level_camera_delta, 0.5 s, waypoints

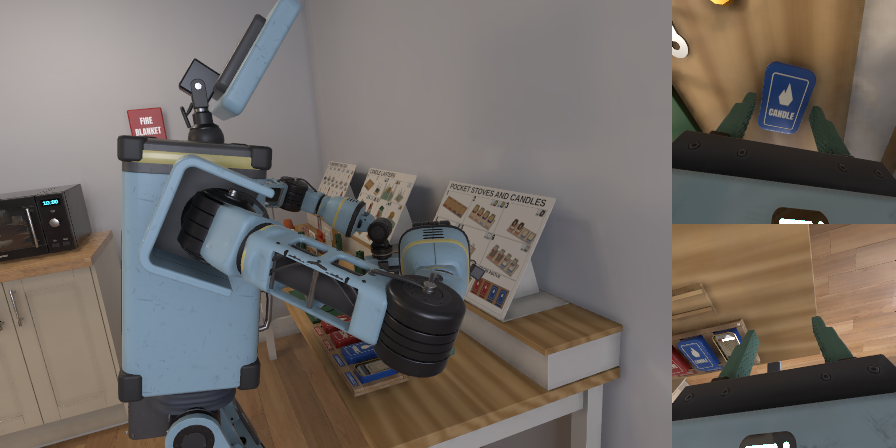R 155 442 789, 0 100 0, 33 0 -94, 68. L 102 557 1339, -1 100 -1, 100 0 -4, 68. Base. Camera 1386, -2 23 97, 99 10 0

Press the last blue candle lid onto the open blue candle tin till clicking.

R500500500500500500500 L500513500500500500500 B500500500
